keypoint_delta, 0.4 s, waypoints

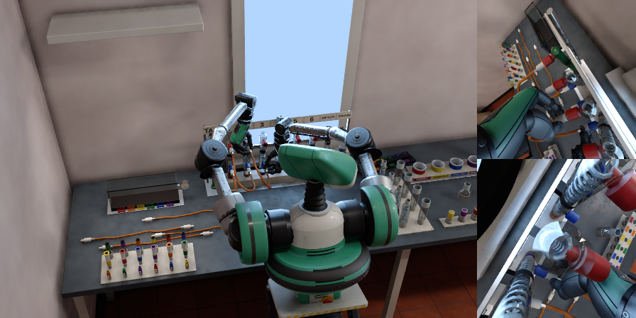R 96 1394 1709, -70 71 -6, 71 70 -1, 6, tips 14 37 123, 23 59 126, 6 59 126, -10 43 56, -22 42 51. L 17 1281 1693, 48 87 5, 82 -47 32, 7, tips 12 -34 124, 24 -55 127, 6 -56 126, -10 -43 56, -22 -42 51. Base. Camera 1520, -1 62 79, 100 2 0

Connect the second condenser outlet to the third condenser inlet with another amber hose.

R479484505536535509532521511t510543471i496473486m499476486r500500499l500500500 L519491512454525494462511498t511450467i492530483m498527482r500500500l501501501 B500500500
